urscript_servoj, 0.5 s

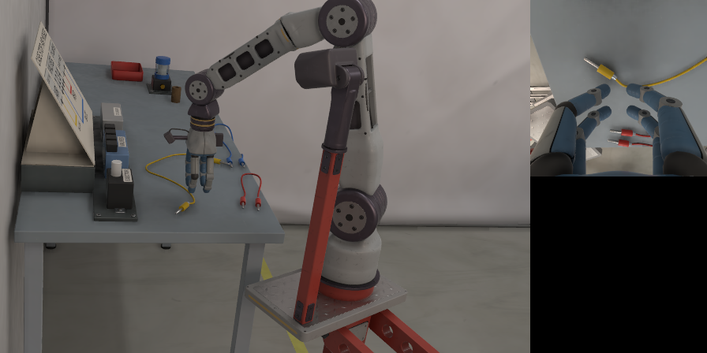R joints -29 8 123 -1 50 56, 666 192 911, -1 -3 -100, 90 -43 0, 22, tips 19 -19 147, 18 19 146, -18 19 147, -18 -19 146. Torso joints 283. Base. Camera -600 1148 1596, 68 -63 -38, -63 -76 13
servoj([-0.5112, 0.1343, 2.1543, -0.0241, 0.8778, 0.9739])
rq_move(211)
set_thumb([0.019, -0.019, 0.147])
set_index([0.018, 0.019, 0.146])
set_middle([-0.018, 0.019, 0.147])
set_ring([-0.018, -0.019, 0.146])
set_torso([0.283])
set_base([0.000, 0.000, 0.0000])

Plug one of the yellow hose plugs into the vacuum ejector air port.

servoj([-0.5001, 0.1186, 2.1629, -0.0317, 0.9019, 0.9677])
rq_move(210)
set_index([0.018, 0.019, 0.147])
set_middle([-0.018, 0.020, 0.146])
set_ring([-0.018, -0.020, 0.147])
set_base([0.000, 0.000, 0.0001])
